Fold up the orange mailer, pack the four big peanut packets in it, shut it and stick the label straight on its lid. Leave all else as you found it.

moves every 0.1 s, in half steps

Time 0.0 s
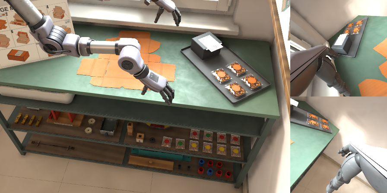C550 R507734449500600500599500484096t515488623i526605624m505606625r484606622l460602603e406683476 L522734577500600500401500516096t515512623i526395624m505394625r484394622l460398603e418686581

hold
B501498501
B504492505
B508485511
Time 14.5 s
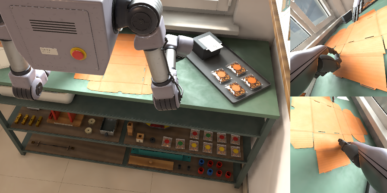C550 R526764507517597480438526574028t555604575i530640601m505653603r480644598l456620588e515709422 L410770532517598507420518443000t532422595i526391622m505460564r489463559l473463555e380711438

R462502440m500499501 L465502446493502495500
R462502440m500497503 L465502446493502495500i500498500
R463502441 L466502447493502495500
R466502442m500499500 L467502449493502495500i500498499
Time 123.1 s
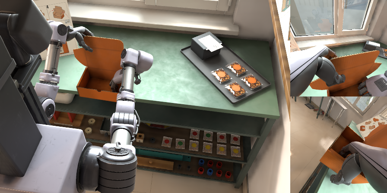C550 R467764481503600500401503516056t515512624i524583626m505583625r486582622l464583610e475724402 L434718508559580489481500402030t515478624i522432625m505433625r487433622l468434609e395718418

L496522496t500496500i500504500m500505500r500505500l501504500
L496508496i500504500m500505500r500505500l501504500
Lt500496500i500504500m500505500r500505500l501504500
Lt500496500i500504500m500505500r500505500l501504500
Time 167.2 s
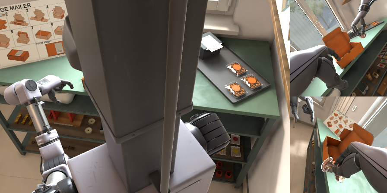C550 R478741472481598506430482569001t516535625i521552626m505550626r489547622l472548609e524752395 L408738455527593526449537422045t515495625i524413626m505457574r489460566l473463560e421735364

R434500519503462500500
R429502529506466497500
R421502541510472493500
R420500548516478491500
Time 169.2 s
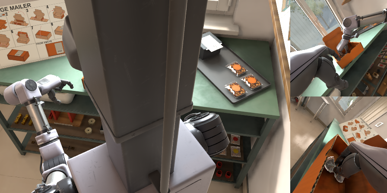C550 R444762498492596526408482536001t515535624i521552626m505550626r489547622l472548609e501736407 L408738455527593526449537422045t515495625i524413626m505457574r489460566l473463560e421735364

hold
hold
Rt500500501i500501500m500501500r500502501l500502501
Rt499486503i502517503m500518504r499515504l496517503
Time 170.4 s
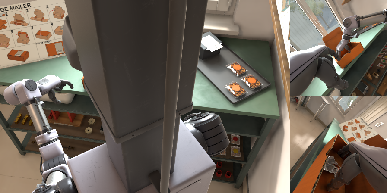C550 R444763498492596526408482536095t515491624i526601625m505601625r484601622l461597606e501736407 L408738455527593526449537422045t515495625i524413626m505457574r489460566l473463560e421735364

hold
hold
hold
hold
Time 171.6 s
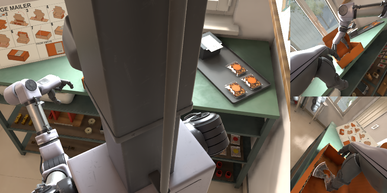C550 R444746495491597525409482537095t515492624i526601625m505602625r484602622l461597606e498733408 L408738455527593526449537422045t515495625i524413626m505457574r489460566l473463560e421735364

R542450448486506505500
R565476441480510507500
R584494438475514511500
R588500442474518513500
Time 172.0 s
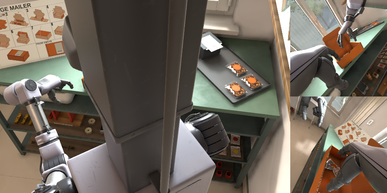C550 R459741482485598512414482548095t515492624i526601625m505602625r484602622l461597606e505741404 L408738455527593526449537422045t515495625i524413626m505457574r489460566l473463560e421735364

R585500448475522511500
R570502461478526512500
R557502473481530512500
R549502483485532511500
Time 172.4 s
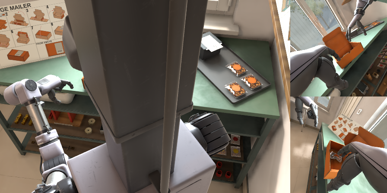C550 R473740473478597502428482567095t515492624i526601625m505602625r484602622l461597606e520749399 L408738455527593526449537422045t515495625i524413626m505457574r489460566l473463560e421735364

R545500487488534511500
R543500488490536509500
R544500492491536508500
R550500496490536507500
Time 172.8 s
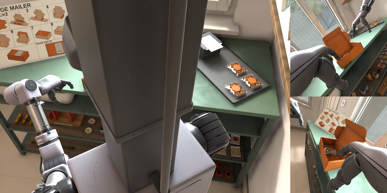C550 R482740471471596501450483585095t515492624i526601625m505602625r484602622l461597606e528753394 L408738455527593526449537422045t515495625i524413626m505457574r489460566l473463560e421735364

R555500499491536505500
R561500505493536501500
R567500509494536497500
R577502517495536494500
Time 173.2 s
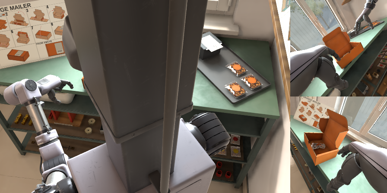C550 R496740472471596505476488596095t515492624i526601625m505602625r484602622l461597606e539754393 L408738455527593526449537422045t515495625i524413626m505457574r489460566l473463560e421735364

R584502521496534490500
R588500526496536487500
R589500527496536487500
R589502527496534487500
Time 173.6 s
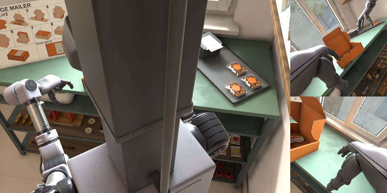C550 R517741478481598508502492600095t515492624i526601625m505602625r484602622l461597606e555751397 L408738455527593526449537422045t515495625i524413626m505457574r489460566l473463560e421735364

R589504525495534486500
R589504522495534488500
R588506517495536488500
R591506515493536490500
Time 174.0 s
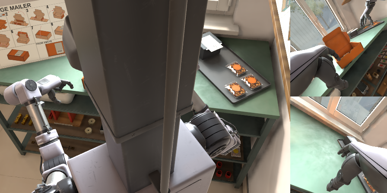C550 R537742482492599508528495596095t515492624i526601625m505602625r484602622l461597606e571744400 L408738455527593526449537422045t515495625i524413626m505457574r489460566l473463560e421735364

R589508512493536493500
R586510509493536493500
R587510507492536494500
R587510507492536494500
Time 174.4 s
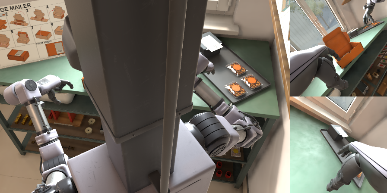C550 R556744483498600503553499585095t515492624i526601625m505602625r484602622l461597606e589732401 L408738455527593526449537422045t515495625i524413626m505457574r489460566l473463560e421735364

R587510507492536494500
R586510506492536494500
R586510506492536494500
R589510506492536494500
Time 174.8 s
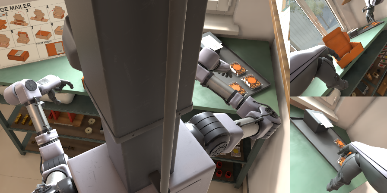C550 R576747484502600497574501567095t515492624i526601625m505602625r484602622l461597606e601718402 L408738455527593526449537422045t515495625i524413626m505457574r489460566l473463560e421735364

R587510507492536494500
R589510506492538494500
R586510506492536494500
R588510505492536494500
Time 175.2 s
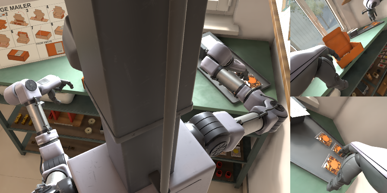C550 R595749485504599489590501543095t515492624i526601625m505602625r484602622l461597606e604711403 L408738455527593526449537422045t515495625i524413626m505457574r489460566l473463560e421735364

R573510504495530494500
R538506503
R508504500499504499500
R499500499
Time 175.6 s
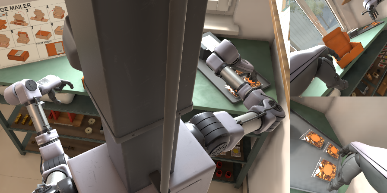C550 R603750485504599487594501533095t515492624i526601625m505602625r484602622l461597606e603712405 L408738455527593526449537422045t515495625i524413626m505457574r489460566l473463560e421735364

hold
hold
R499526499
R496552498
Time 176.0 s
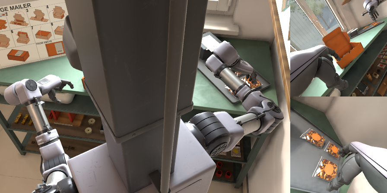C550 R603753485504599486594501533095t515492624i526601625m505602625r484602622l461597606e602714404 L408738455527593526449537422045t515495625i524413626m505457574r489460566l473463560e421735364

R494554500
R497542500
R500532500
R500528500
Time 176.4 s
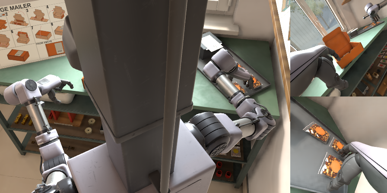C550 R602762485504599487594501534095t515492624i526601625m505602625r484602622l461597606e597721403 L408738455527593526449537422045t515495625i524413626m505457574r489460566l473463560e421735364

R500516500
R500506500
hold
hold
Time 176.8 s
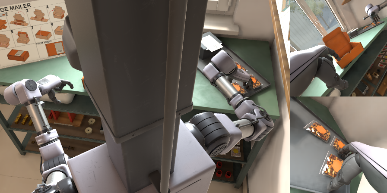C550 R602764485504599487594500534095t515492624i526601625m505602625r484602622l461597606e596723403 L408738455527593526449537422045t515495625i524413626m505457574r489460566l473463560e421735364

Rt500504500i500497500m500498500r500499500l501498501
Rt500507500i499494500m500495500r500495500l501495502
Rt500510500i499491500m500492500r501492500l502492503
Rt500511500i499490500m500490500r501490500l502491503
Rt500511500i499490500m500489500r501489500l502491501
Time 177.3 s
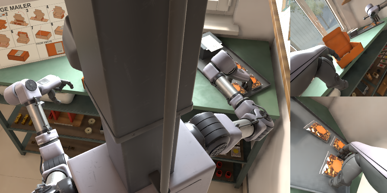C550 R602764485504599487594500534073t515504624i524590625m505592625r485592622l463588609e596723403 L408738455527593526449537422045t515495625i524413626m505457574r489460566l473463560e421735364

Rt500511500i499489500m500489500r501489500l502491500
Rt500511500i499489500m500489500r501489500l502491500
Rt500512500i499489500m500488500r501489500l502491500
Rt500511500i499489500m500488500r501489500l502490500
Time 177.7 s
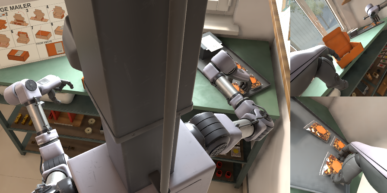C550 R602764485504599487594500534048t515515624i523578625m505579625r486578622l466576609e596723403 L408738455527593526449537422045t515495625i524413626m505457574r489460566l473463560e421735364

Rt500510500i499488500m500488500r501489500l502489500
Rt500510500i499488500m500488500r501489500l502489500
Rt500510500i499488500m500488500r501489500l501495500
Rt500511500i499494500m500494500r500495500l501495500
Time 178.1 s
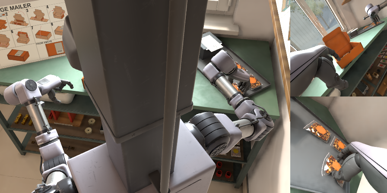C550 R602764485504599487594500534027t515524625i522565626m505566626r488565622l468565609e596723403 L408738455527593526449537422045t515495625i524413626m505457574r489460566l473463560e421735364

Rt500510499i499494499m500494499r500494500
Rt501514496i499490497m500494498r501494500l501495500
Rt503527490i499482494m500489496r501491500l501493500
Rt504534484i498479492m500488495
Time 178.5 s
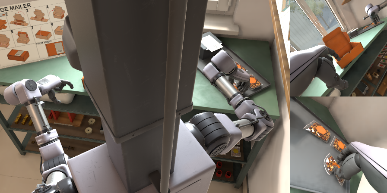C550 R602764485504599487594500534004t515538621i521555624m505559624r488558622l470558610e596723403 L408738455527593526449537422045t515495625i524413626m505457574r489460566l473463560e421735364

Rt503528488i499484494
Rt503519492i499487495m500494498r500497499l501498500
Rt503515494i499488495r500497499l500498500
Rt502510497i499489497m500495499r500496500l501497500
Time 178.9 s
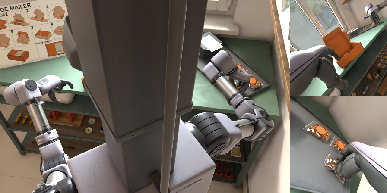C550 R602763485504599487594500534001t515541621i521556624m505557624r489555622l470555610e596723403 L408738455527593526449537422045t515495625i524413626m505457574r489460566l473463560e421735364

R499502499t502505499i499492498r500496500
Rt501502500i499493499m500497500l501497500
Rt501501500i500495499m500497500r500497499
Rt501500500l500498500
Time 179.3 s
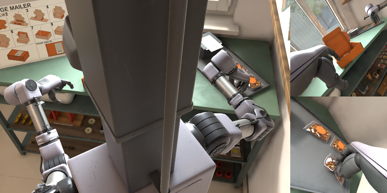C550 R602763485504599487594500534003t515538623i521555625m505556625r489552622l471552610e596723403 L408738455527593526449537422045t515495625i524413626m505457574r489460566l473463560e421735364

Rt501500501i500497499r500497500
Rt500499501m500499500l500499500
Ri500498500
Rl500499500
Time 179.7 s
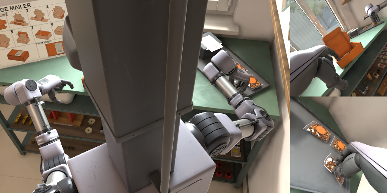C550 R602763485504599487594500534004t515536624i521554626m505555625r489550622l471551610e596723403 L408738455527593526449537422045t515495625i524413626m505457574r489460566l473463560e421735364

Rl500499500
Rm500499500r500498499l500499500
Rl500499500
Rt500499500
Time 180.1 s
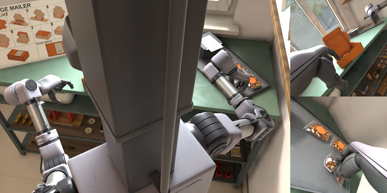C550 R602763485504599487594500534003t515536624i521554626m505554625r489549622l471550610e596723403 L408738455527593526449537422045t515495625i524413626m505457574r489460566l473463560e421735364

hold
hold
hold
hold
hold
